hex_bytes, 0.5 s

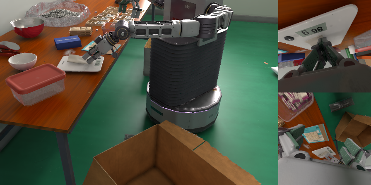R -58 442 1505, -23 95 -19, 64 0 -77, 112. L -247 571 1199, -76 65 1, -2 0 -100, 0. Camera 1359, 1 54 84, 100 -1 0

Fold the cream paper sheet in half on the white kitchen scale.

7FD8038048008008000027A17EF7B9800800800FF0
